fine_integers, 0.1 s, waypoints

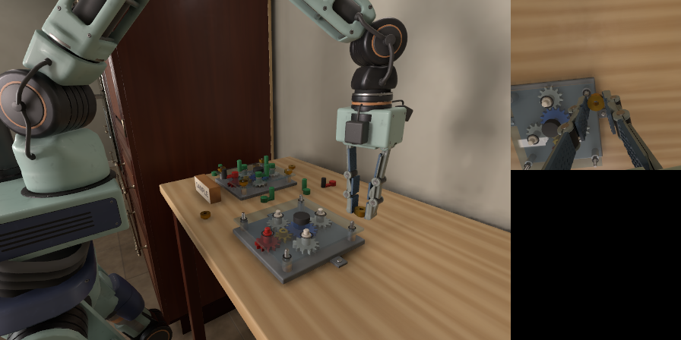R 479 -318 99, 0 -1 -100, 10 -99 1, 25. Base. Camera 61 -583 332, 52 79 -32, 82 -56 -4
47919,-31764,9882,31282,1582,-38,2493,0,0,0

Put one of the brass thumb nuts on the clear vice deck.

47875,-30124,8864,31268,3122,38,1573,43,65,-5
